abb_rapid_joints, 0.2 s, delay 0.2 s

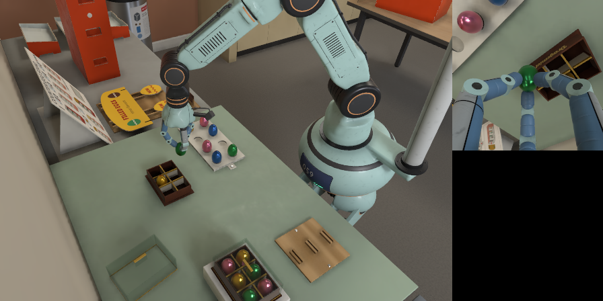R joints 25 22 100 6 49 -50, 432 -211 110, 1 -1 -100, 93 36 0, 17, tips 0 -16 146, 15 9 146, -14 8 146. Torso joints 214. Base. Camera 759 506 800, -42 -61 -68, -84 55 3
MoveAbsJ [25.4,21.9,99.8,5.5,48.9,-49.5], vmax, fine, tool0;
g_MoveTo 17.2;
Set_thumb [0.0,-16.2,146.3];
Set_index [14.5,8.7,145.6];
Set_middle [-14.4,8.3,145.9];
Set_torso [214.3];
Set_base [0.0,0.0,0.0];

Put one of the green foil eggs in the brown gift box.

MoveAbsJ [19.7,25.7,93.8,4.6,50.4,-43.3], vmax, fine, tool0;
g_MoveTo 2.8;
Set_thumb [0.0,-8.5,142.1];
Set_index [4.8,2.8,140.6];
Set_middle [-4.6,2.5,140.9];
